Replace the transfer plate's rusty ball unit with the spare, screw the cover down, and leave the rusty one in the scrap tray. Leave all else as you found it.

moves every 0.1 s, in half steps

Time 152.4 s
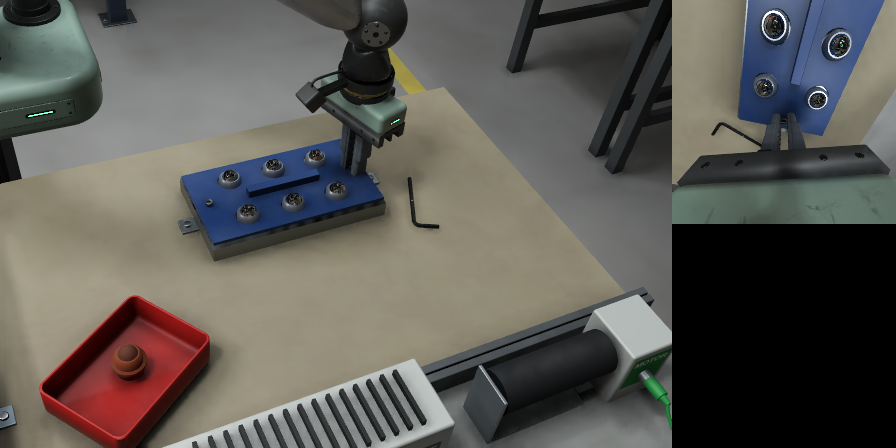C545 R519679454500600500438500579009e434588458

R499500498500610500500
R499500498500610500500
R499500498500610500500e506492523
R499500498500610500500
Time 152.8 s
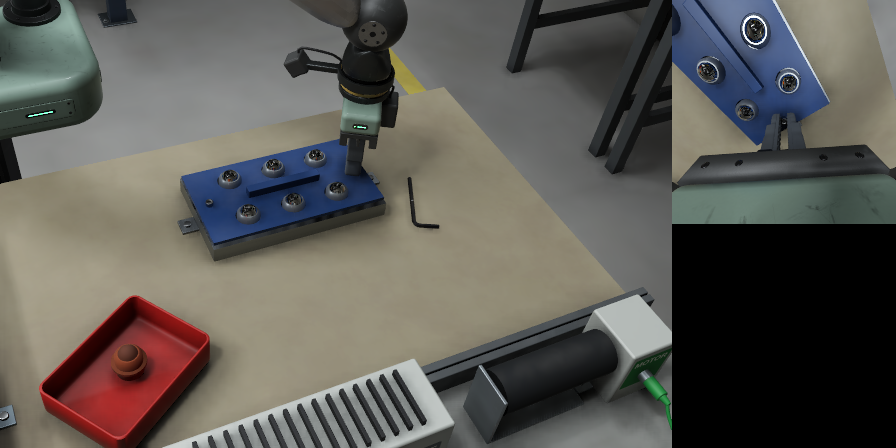C545 R519679454500600500517500599009e436586463

R499500498498610501500
R499500498498610501500
R499500498500610500500
R499500498500610500500
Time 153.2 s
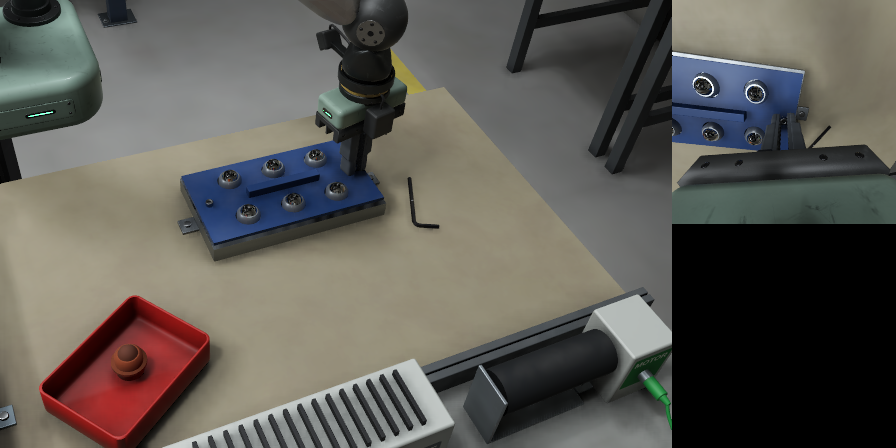C545 R519680454500600500585500553009e438584470

R499500498500610500500
R499500498500610500500
R499500498498610501500
R499500498498610501500
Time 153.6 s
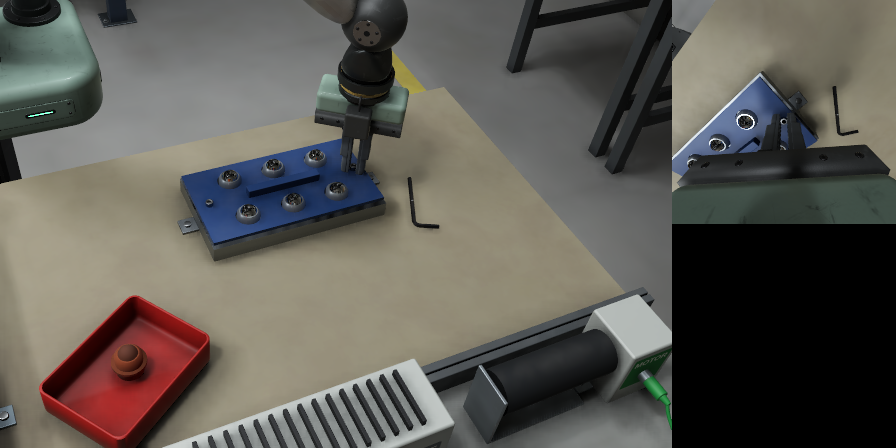C545 R519680454500600500596500473009e439584476

R499500498500610500500
R499500498500610500500
R499500498498610501500
R499500498498610501500
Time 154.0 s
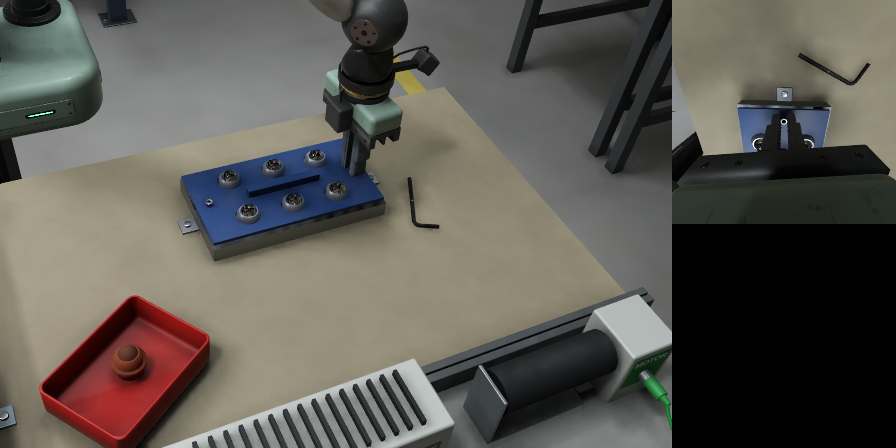C545 R519680454500600500544500410009e441584483

R499500498500602500500e506502521
R499500498500564500500
R499500498498522501500
R499500498498504501500
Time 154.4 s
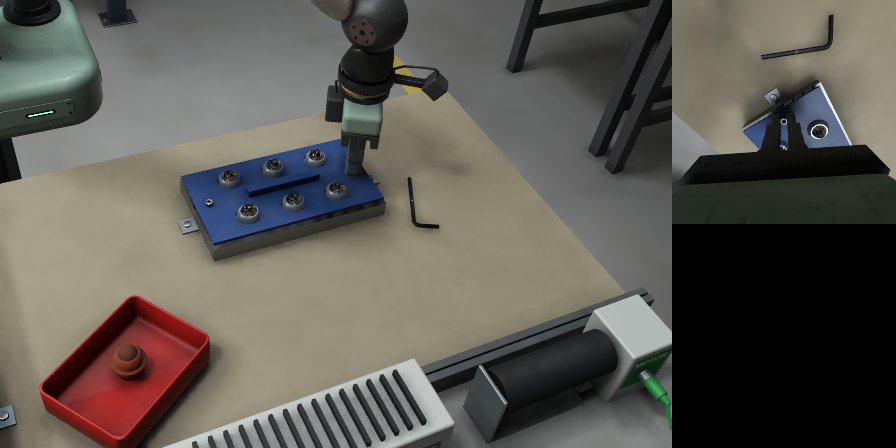C545 R519680454500600500496500400009e442585486

hold
hold
R499500498500474500510
R499500498500448500507
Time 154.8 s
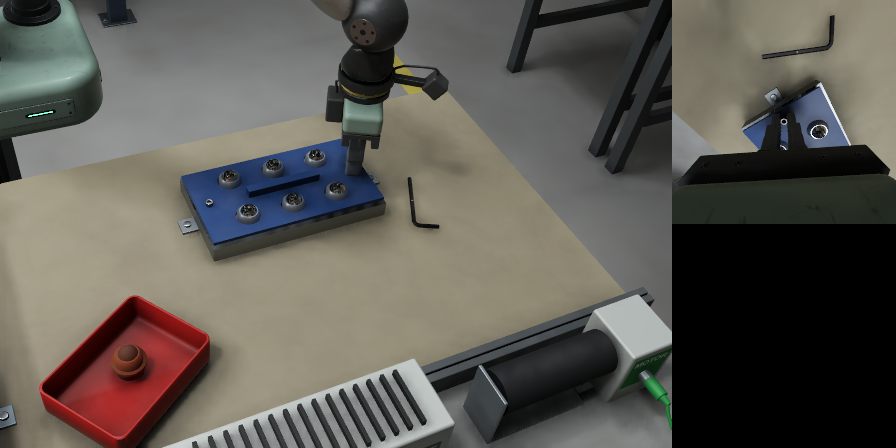C545 R519680454500600500502500400017e442585485

R500500500500424500500
R501500502500406500500
R500500500500398500500
R500500500500398500500
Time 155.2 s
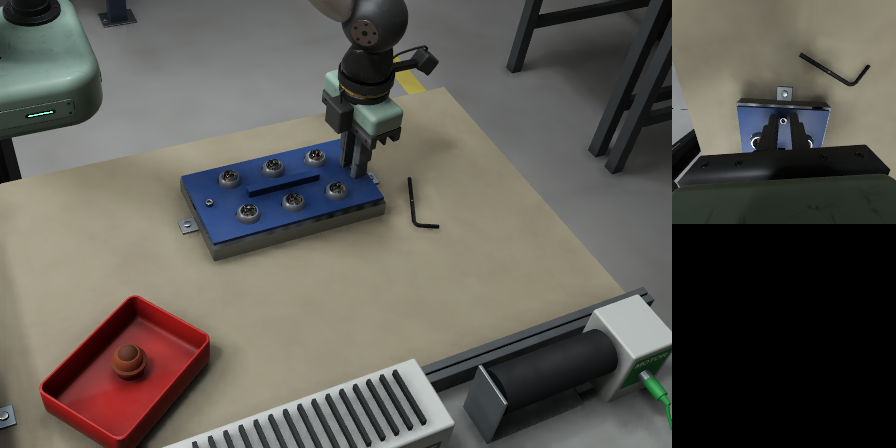C545 R519680454500600500563500423016e441584481

R501500502500398500500
R500500500500398500500
R500500500500398500500
R500500500500398500500
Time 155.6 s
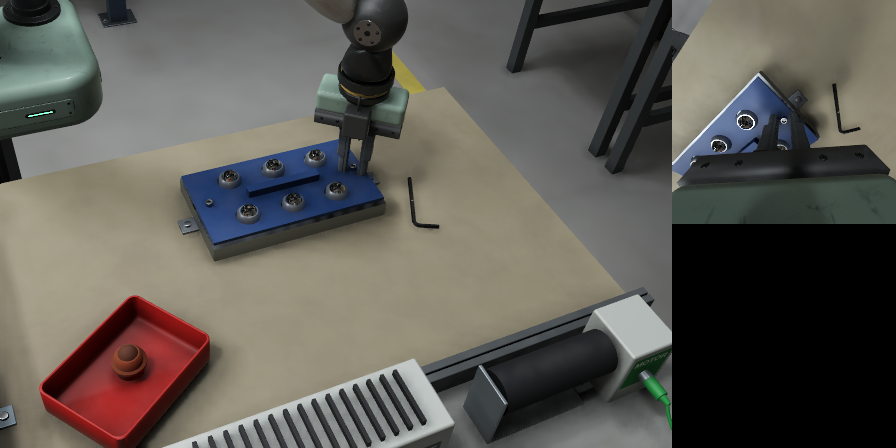C545 R519680454500600500599500489016e439584475

R500500500500396500500
R500500500500398500500
R500500500501398502500
R498500501501398502500
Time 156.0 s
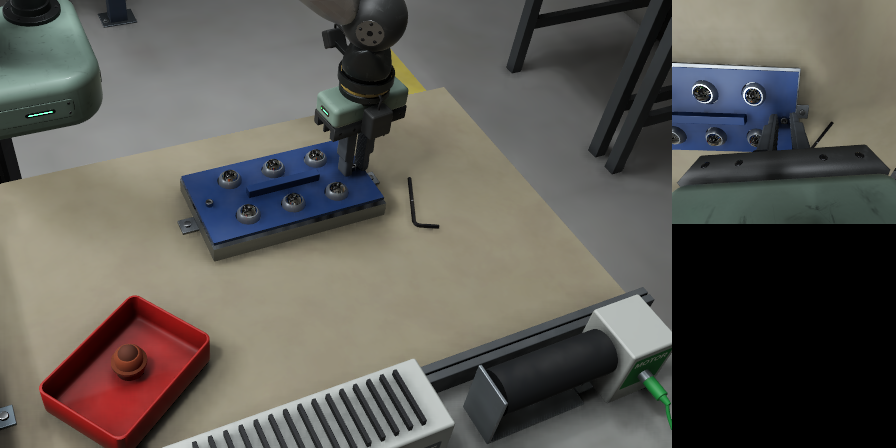C545 R519679454500600500578500562016e438584469

R500500500500398500500
R500500500500398500500e491508466
R500500500500398500500
R500500500500398500500
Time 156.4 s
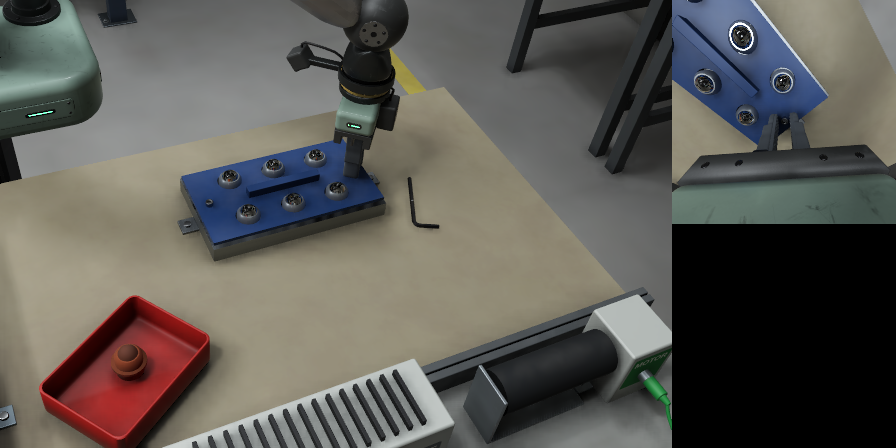C545 R519679454500600500512500599016e436586463

R498500501500398500500
R500500500500398500500
R500500500500398500500
R500500500500398500500
